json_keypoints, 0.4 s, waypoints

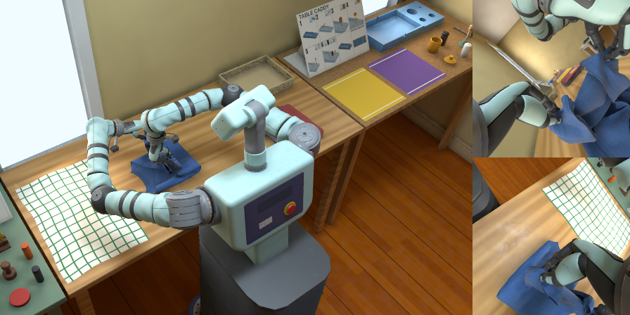R 421 100 138, 0 -62 -79, 0 79 -62, 1, tips 12 27 105, 18 41 105, 4 41 105. L 566 101 138, -5 -49 -87, 9 86 -50, 1, tips 11 -29 105, 17 -42 105, 4 -43 107. Base. Camera -669 703 1491, 52 -44 -73, -60 -80 6
{"right": {"points": [421.2, 174.2, 232.0, 421.2, 91.8, 144.2, 421.2, 108.5, 131.0], "thumb": [12.2, 27.2, 105.1], "index": [17.7, 40.6, 104.9], "middle": [4.0, 41.4, 104.8]}, "left": {"points": [572.0, 160.4, 241.6, 566.9, 110.0, 132.4, 564.9, 92.1, 142.7], "thumb": [11.4, -29.0, 105.3], "index": [17.3, -41.7, 105.3], "middle": [3.6, -42.9, 106.8]}, "base": [0.0, 0.0, 0.000]}

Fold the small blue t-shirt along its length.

{"right": {"points": [418.8, 183.8, 220.5, 418.9, 101.7, 132.4, 418.9, 117.4, 120.1], "thumb": [14.0, 44.8, 99.3], "index": [16.5, 31.4, 100.5], "middle": [4.1, 37.3, 102.6]}, "left": {"points": [574.9, 172.6, 228.7, 568.3, 119.2, 120.9, 566.2, 102.2, 131.3], "thumb": [13.7, -48.2, 98.5], "index": [16.7, -31.0, 100.5], "middle": [4.0, -34.9, 102.7]}, "base": [0.0, 0.1, 0.000]}
